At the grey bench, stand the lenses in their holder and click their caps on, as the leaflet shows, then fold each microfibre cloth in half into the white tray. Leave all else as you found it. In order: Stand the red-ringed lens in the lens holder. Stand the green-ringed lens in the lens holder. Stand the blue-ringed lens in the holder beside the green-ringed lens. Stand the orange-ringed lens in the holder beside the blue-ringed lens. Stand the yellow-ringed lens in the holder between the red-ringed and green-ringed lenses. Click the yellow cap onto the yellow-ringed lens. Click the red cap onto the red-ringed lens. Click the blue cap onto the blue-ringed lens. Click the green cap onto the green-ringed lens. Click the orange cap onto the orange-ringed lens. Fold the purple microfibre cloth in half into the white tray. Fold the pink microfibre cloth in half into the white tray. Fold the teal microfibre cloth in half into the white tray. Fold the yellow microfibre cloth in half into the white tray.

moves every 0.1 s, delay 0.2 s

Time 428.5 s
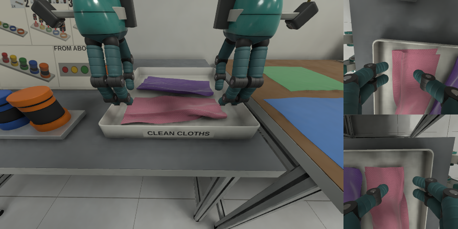C540 R527525305500600500503500400045t500468645i512530647m488530647e600467288 L477526303501600500497500600046t500532645i512469647m488469647e404474287 E500540

R496470511500501500500 L496470512500501500500
R496475509 L496474510
R497481507 L497481508500501500500e500484501
R499487505 L498487506e500484501
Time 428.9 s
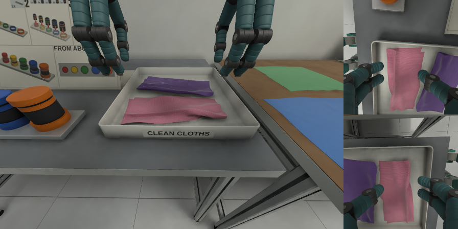C540 R525510310500600500502500400055t500463645i512536647m488536647e596459291 L475511309500600500498500600056t500537645i512464646m488464646e404465289 E500540

R499493503500501500500 L500493503
R500498501
hold
hold
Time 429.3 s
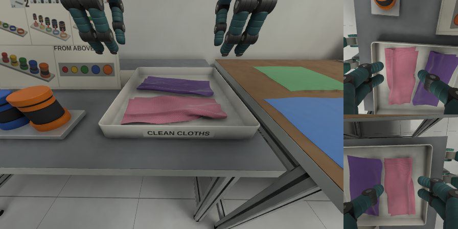C540 R524506312500600500501500400055t500463645i512536647m488536647e596457291 L474507311500600500499500600056t500537645i512464646m488464646e404460289 E500540

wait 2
B500502500
B500504500
B500506500
B501508500
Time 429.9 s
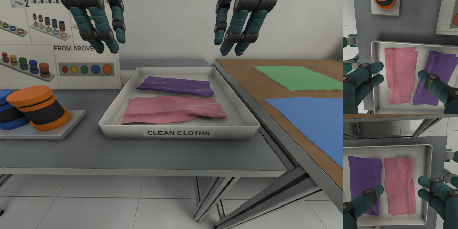C540 R524505312500600500501500400055t500463645i512536647m488536647e595457291 L474506311500600500499500600056t500537645i512464646m488464646e403460289 E500540

B501510499
B501511499
L499500500 B501512500
B501513500
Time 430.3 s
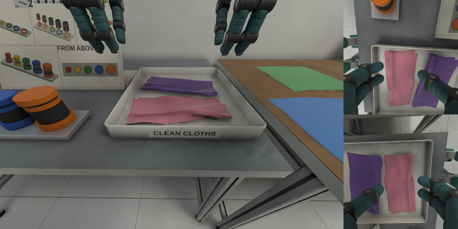C540 R525507311500600500500500400055t500463645i512536647m488536647e596458290 L475508311500600500500500600056t500537645i512464646m488464646e404462289 E500540

B501515499
B501517499
B501519500
B501520500
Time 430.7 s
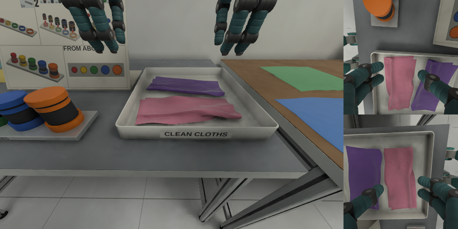C540 R523506312500600500499500400055t500463645i512536647m488536647e594458290 L473507312500600500501500600056t500537645i512464646m488464646e402461291 E500540

B501522499
B502523499
B502524499
B502525499
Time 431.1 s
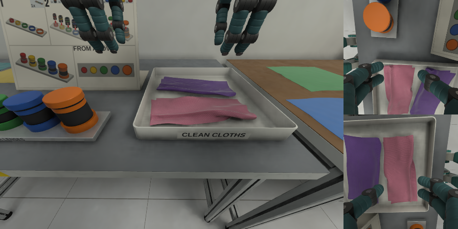C540 R526505309500600500500500400055t500463645i512536647m488536647e596457288 L476506309500600500499500600056t500537645i512464646m488464646e404460287 E500540

B501527499
B501528499
B502529499
B502530499
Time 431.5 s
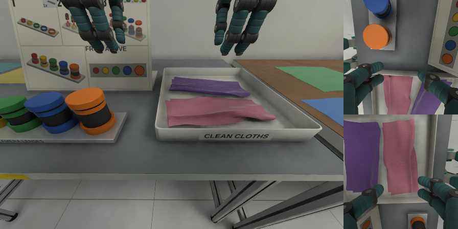C540 R528509313500600500500500400055t500463645i512536647m488536647e599461292 L477510313500600500500500600056t500537645i512464646m488464646e407464291 E500540

B502532499
B502533499
B503533499
B503534499
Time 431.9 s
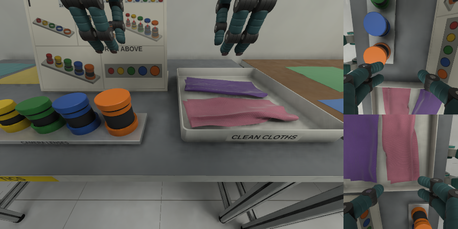C540 R523510309500600500500500400055t500463645i512536647m488536647e592462288 L473511309500600500499500600056t500537645i512464646m488464646e400465287 E500540

B502535499
B502536499
B502537499
B503538498
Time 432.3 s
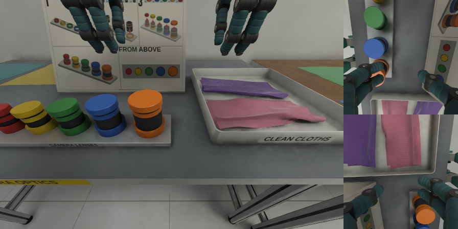C540 R521505313500600500500500400055t500463645i512536647m488536647e590457292 L471506314500600500500500600056t500537645i512464646m488464646e398460292 E500540

B503538498
B503538499
B502539499
B502539499
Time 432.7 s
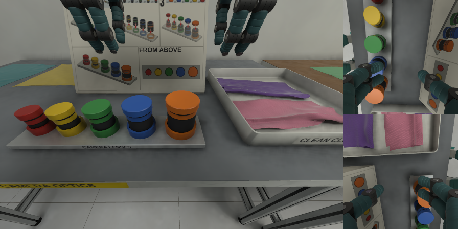C540 R519508311500600500499500400055t500463645i512536647m488536647e588460290 L469509312500600500500500600056t500537645i512464646m488464646e396463290 E500540

B503540499
B503540499
B503540498
B502540498
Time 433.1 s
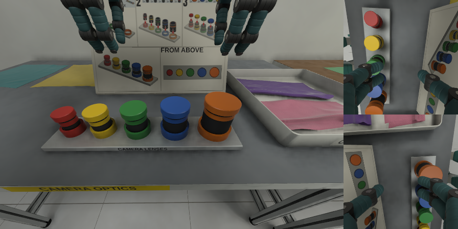C540 R521507312500600500501500400055t500463645i512536647m488536647e590459291 L471508311500600500499500600056t500537645i512464646m488464646e398462289 E500540

B502541499
B503541499
B503540499
B503540498
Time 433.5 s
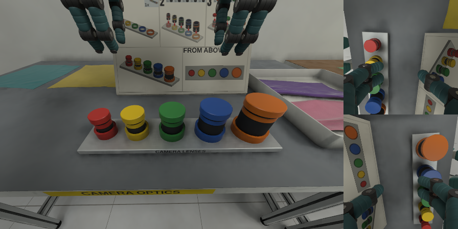C540 R519508314500600500500500400055t500463645i512536647m488536647e590460292 L468509314500600500500500600056t500537645i512464646m488464646e398463292 E500540

B503540498
B502540499
B502539499
B503538499
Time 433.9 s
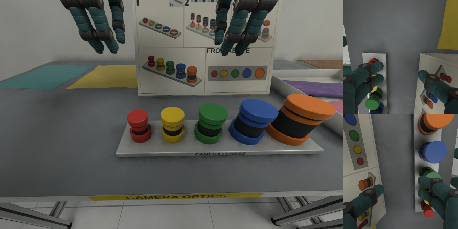C540 R523508313500600500500500400055t500463645i512536647m488536647e594460292 L472509313500600500500500600056t500537645i512464646m488464646e402463291 E500540

B503538499
B502538499
B502538498
B503537498
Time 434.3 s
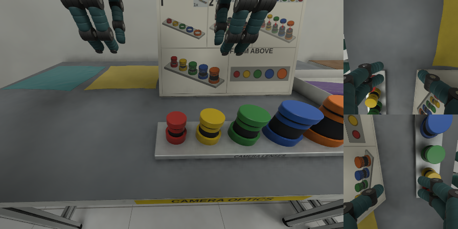C540 R522506309500600500500500400055t500463645i512536647m488536647e591458288 L472507309500600500500500600056t500537645i512464646m488464646e399461287 E500540

R500500500 B503536499
B502535499
B502533499
B502533499
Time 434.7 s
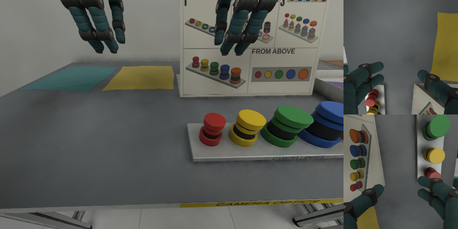C541 R521506311500600500501500400055t500463645i512536647m488536647e590458290 L471507310500600500499500600056t500537645i512464646m488464646e398461288 E500540

B502532499
B502531499
B502530499
B502529499
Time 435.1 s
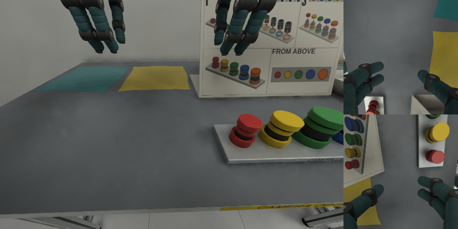C540 R520507312500600500500500400055t500463645i512536647m488536647e589459290 L470508312500600500500500600056t500537645i512464646m488464646e398462290 E500540

B502527499
B502526499
B502525499
B501524499
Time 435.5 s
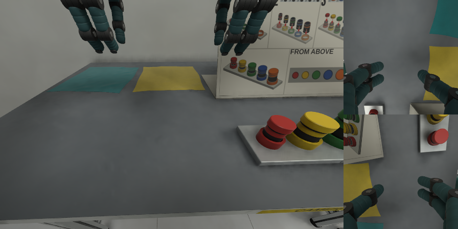C540 R521503313500600500501500400055t500463645i512536647m488536647e592455293 L471504313500600500499500600056t500537645i512464646m488464646e400458290 E500540

B501522499
B501521499
B502519500
B502518500
